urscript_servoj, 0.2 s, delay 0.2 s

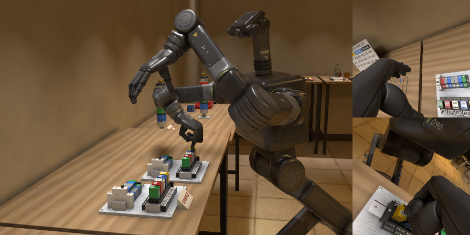R joints 87 36 -79 118 122 -87 -71, 280 -75 92, -1 -1 -100, -89 45 0, 0, tips 21 44 80, 18 43 123, 6 44 75, -10 40 66, -22 39 60. L joints 104 45 -50 103 73 -111 48, 484 234 338, 0 0 -100, -100 0 0, 96, tips 15 12 123, 21 -106 124, 4 -106 125, -13 -107 122, -28 -104 102. Torso joints 224. Base. Camera 689 1307 502, -24 -95 -20, -97 25 -3
servoj([1.5265, 0.6310, -1.3713, 2.0570, 2.1322, -1.5198, -1.2309]) # right
rq_move(255) # right
set_thumb([0.021, 0.044, 0.080]) # right
set_index([0.018, 0.043, 0.123]) # right
set_middle([0.006, 0.044, 0.075]) # right
set_ring([-0.010, 0.040, 0.066]) # right
set_little([-0.022, 0.039, 0.060]) # right
servoj([1.8177, 0.7869, -0.8777, 1.7951, 1.2788, -1.9408, 0.8313]) # left
rq_move(0) # left
set_thumb([0.015, 0.012, 0.123]) # left
set_index([0.021, -0.106, 0.124]) # left
set_middle([0.004, -0.106, 0.125]) # left
set_ring([-0.013, -0.107, 0.122]) # left
set_little([-0.028, -0.104, 0.102]) # left
set_torso([0.224])
set_base([0.000, 0.000, 0.0000])

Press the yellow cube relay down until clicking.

servoj([1.5092, 0.6304, -1.3822, 2.0494, 2.1052, -1.5169, -1.2452]) # right
set_thumb([0.022, 0.045, 0.080]) # right
set_index([0.017, 0.048, 0.125]) # right
set_middle([0.007, 0.044, 0.075]) # right
set_ring([-0.010, 0.040, 0.067]) # right
set_little([-0.022, 0.038, 0.060]) # right
servoj([1.8213, 0.7819, -0.8794, 1.7889, 1.2772, -1.9424, 0.8298]) # left
set_torso([0.223])
set_base([0.000, 0.000, -0.0001])
